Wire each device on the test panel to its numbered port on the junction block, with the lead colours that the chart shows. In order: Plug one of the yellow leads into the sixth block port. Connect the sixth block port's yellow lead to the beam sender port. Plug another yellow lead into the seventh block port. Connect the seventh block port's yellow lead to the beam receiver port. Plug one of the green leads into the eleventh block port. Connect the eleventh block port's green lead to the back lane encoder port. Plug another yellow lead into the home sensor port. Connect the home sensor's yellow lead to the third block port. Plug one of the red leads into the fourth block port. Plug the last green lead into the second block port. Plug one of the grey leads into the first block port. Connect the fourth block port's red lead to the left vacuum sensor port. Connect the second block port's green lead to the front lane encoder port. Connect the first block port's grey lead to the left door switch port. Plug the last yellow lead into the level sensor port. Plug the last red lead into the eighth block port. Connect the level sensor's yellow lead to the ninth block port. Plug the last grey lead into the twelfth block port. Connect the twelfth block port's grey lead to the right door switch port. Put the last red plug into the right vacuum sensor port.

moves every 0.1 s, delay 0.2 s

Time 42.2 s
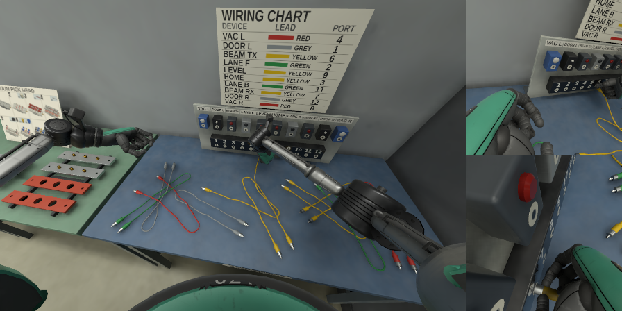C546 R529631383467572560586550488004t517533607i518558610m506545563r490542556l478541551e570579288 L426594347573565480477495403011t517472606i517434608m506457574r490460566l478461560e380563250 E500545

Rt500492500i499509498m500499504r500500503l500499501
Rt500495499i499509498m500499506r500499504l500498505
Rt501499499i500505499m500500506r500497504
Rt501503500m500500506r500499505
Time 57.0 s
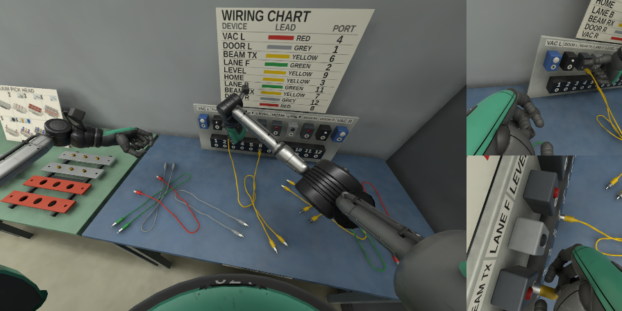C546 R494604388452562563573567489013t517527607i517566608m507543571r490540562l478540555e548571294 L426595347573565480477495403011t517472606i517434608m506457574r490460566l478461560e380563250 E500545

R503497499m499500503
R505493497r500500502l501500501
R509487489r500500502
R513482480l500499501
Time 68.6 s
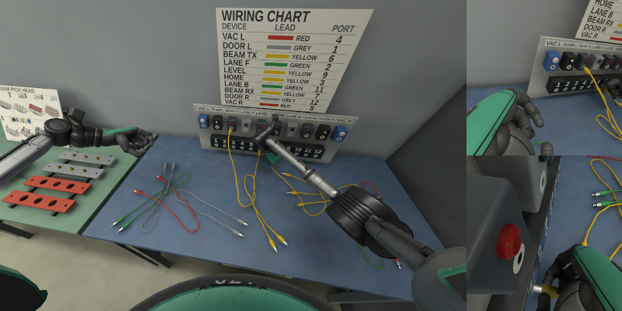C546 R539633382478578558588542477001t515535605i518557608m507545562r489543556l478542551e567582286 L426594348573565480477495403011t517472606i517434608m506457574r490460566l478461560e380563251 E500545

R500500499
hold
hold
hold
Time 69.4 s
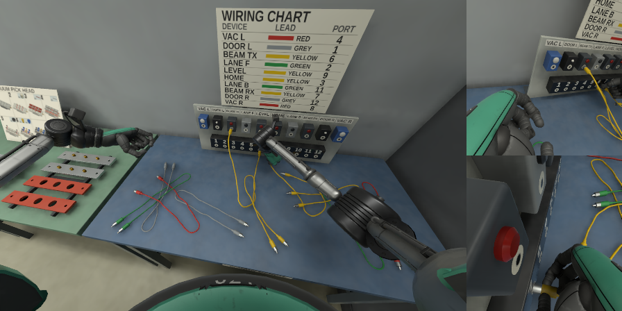C546 R539633381478578558588542477001t516535605i518557608m507545562r489543556l478542551e568583285 L426595347573565480477495403011t517472606i517434608m506457574r490460566l478461560e380563250 E500545

hold
hold
hold
hold
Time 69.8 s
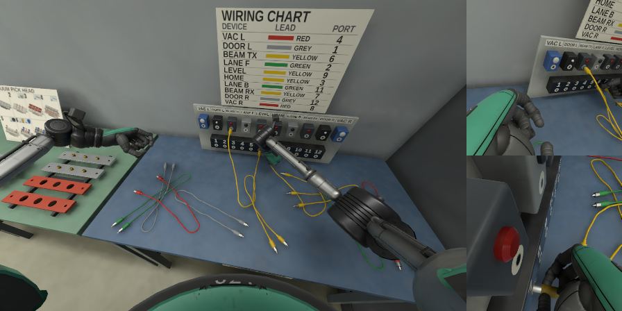C546 R539633381478578558588542477001t516535605i518557608m507545562r489543556l478542551e568583285 L426595347573565480477495403011t517472606i517434608m506457574r490460566l478461560e380563250 E500545

hold
hold
hold
hold
hold
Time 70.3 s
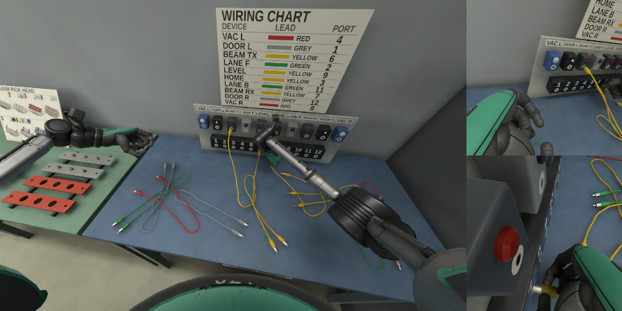C546 R539633381478578558588542477001t516535605i518557608m507545562r489543556l478542551e568583285 L426595347573565480477495403011t517472606i517434608m506457574r490460566l478461560e380563250 E500545

hold
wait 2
Re495505497
R499500500e488510494
Re484512492
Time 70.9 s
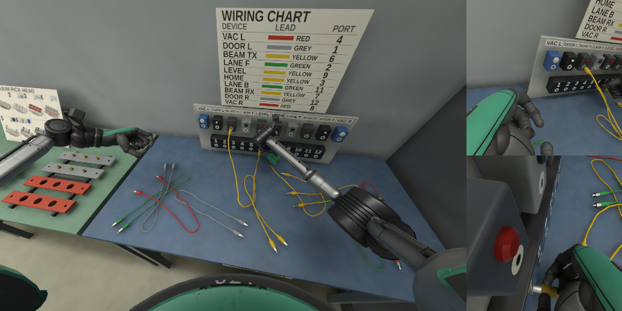C546 R539633381478578558588542477001t516535605i518557608m507545562r489543556l478542551e567583285 L426595347573565480477495403011t517472606i517434608m506457574r490460566l478461560e380563250 E500545

Re482511491
R499500500e482510492
Re488506495
hold
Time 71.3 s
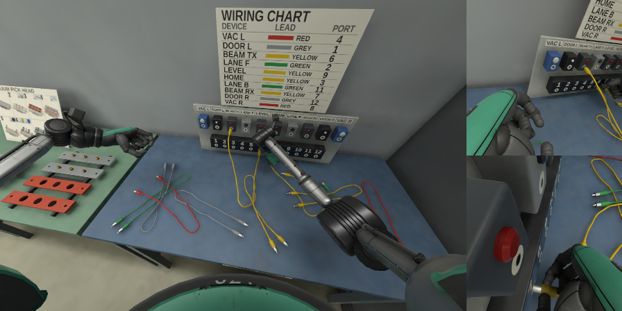C546 R539632381478578558588542477001t516535605i518557608m507545562r489543556l478542551e560588281 L426594347573565480477495403011t517472606i517434608m506457574r490460566l478461560e380563250 E500545

hold
R499500500
hold
hold
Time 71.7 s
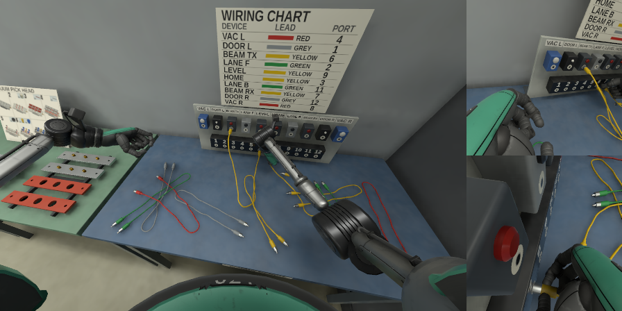C546 R539632381478578559588542477001t516535605i518557608m507545562r489543556l478542551e559588281 L426594347573565480477495403011t517472606i517434608m506457574r490460566l478461560e380563250 E500545

hold
hold
hold
hold
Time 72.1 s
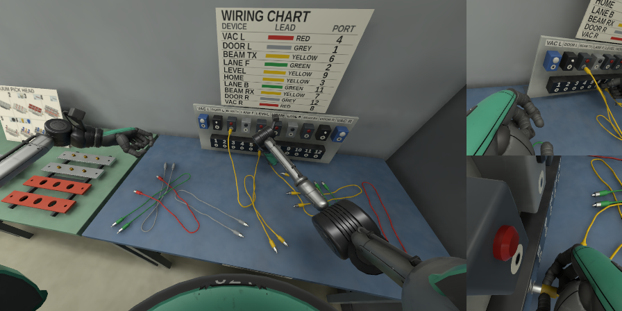C546 R539632381478578559588542477001t516535605i518557608m507545562r489543556l478542551e559588281 L426595347573565480477495403011t517472606i517434608m506457574r490460566l478461560e380563250 E500545

hold
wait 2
Rt504517491i504482489m499500501
Rt503511495i503489493m499499503r500500502l500499501
Rt501501499i500500498m500498507r500499504l501498505
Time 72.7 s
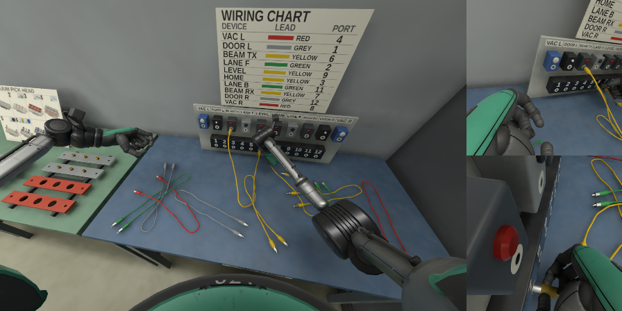C546 R539632381478578559588542477001t516535605i518557608m507545562r489543556l478542551e559588281 L426595347573565480477495403011t517472606i517434608m506457574r490460566l478461560e380563250 E500545

Rt501494502i497508499m500500508r501498505l500499505
Rt500493501i493509499m500500506r500499504l501499504
Rt500493501i496507499m500500506r500499503l500500502
Rt500498500i498502500m500499505r500499504l500500502
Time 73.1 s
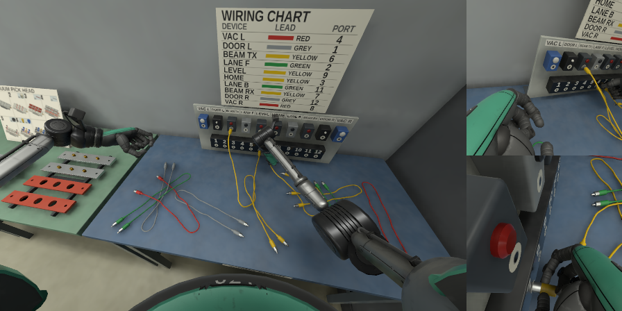C546 R539632381478578559588542477006t517532606i519562607m506544569r490541561l478540556e559588281 L426595347573565480477495403011t517472606i517434608m506457574r490460566l478461560e380563250 E500545

Ri500500501m500500505r500499505l500500502
Rr500500503
Ri500499500m499501504r500500501l501500501
hold
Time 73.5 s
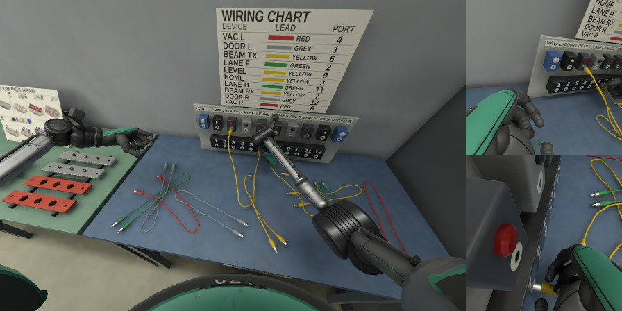C546 R539632381478578559588542477012t517528607i517566608m507543573r490540566l478540558e559589281 L426594347573565480477495403011t517472606i517434608m506457574r490460566l478461560e380563251 E500545

R503499500
R505494497l500499501
R507486490
R507479482m500500499
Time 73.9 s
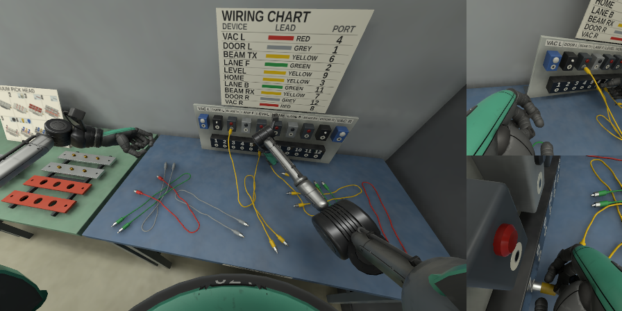C546 R539631381478578559588542477012t517528607i517566608m506543575r490540566l479540559e560589280 L426595347573565480477495403011t517472606i517434608m506457574r490460566l478461560e380563250 E500545

R508475474500498500500
R509475471500495499500
R511478475499488497500m500500499
R514484481499481495500
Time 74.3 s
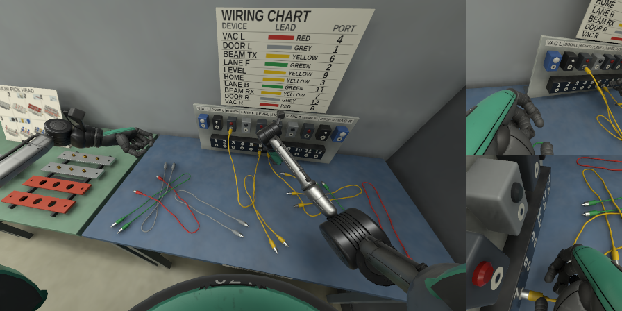C546 R543622372477578559588542479011t517528607i517566608m506543575r490540566l478539560e567593274 L426595347573565479477495403011t517472606i517434608m506457574r490460566l478461560e380563250 E500545

R517491484500476494500e538500481
R519497484500474494500e542498478
R519499483501474495500e541495475
R519499483502474495500e540493472
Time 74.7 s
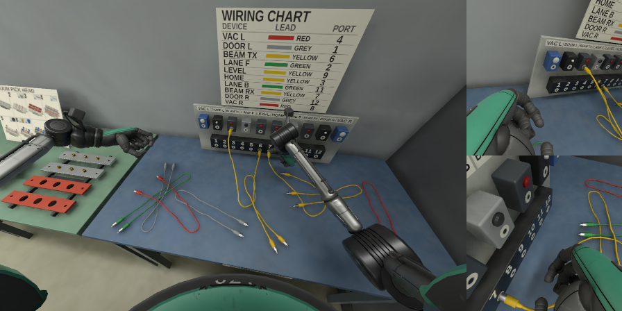C546 R548617364468580551594535505011t517528607i517566608m506543574r490540566l478539560e582593266 L426595347573565480477495403011t517472606i517434608m506457574r490460566l478461560e380563250 E500545

R518499483503474495500e540489471
R518500482503474495500
R519500483503475495500
R519500483504475496500
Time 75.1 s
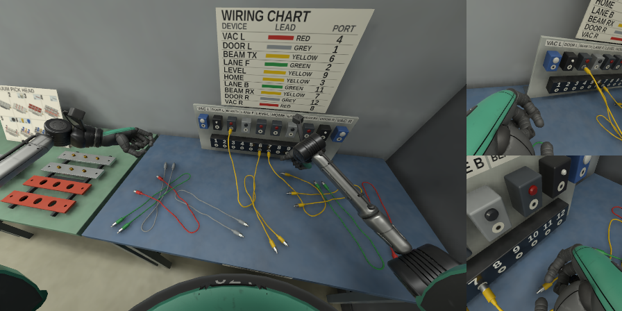C546 R555617356457582539588527540011t517528607i517566608m506543574r490540566l478539560e598589254 L426594347573565480477495403011t517472606i517434608m506457574r490460566l478461560e380563250 E500545

R519500483504474497500
R518500483505474497500
R518500483505474497500e534459476
R517501483505474497500e531454481
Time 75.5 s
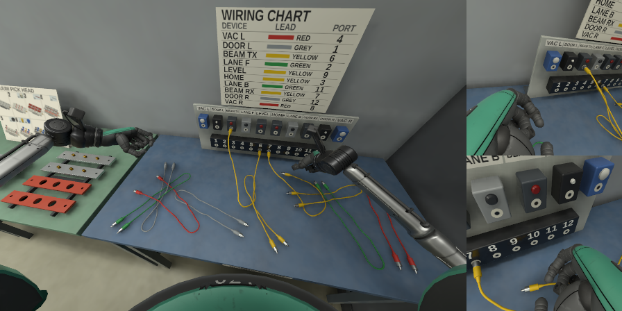C546 R562617348451583526568518571011t517528607i517566608m506543574r490540566l478539560e613578242 L426594347573565480477495403011t517472606i517434608m506457574r490460566l478461560e380563250 E500545

R516503485506474498500e525454487
R514508488506474499500e519458494
R511514490505475500500
R509520493505476500500
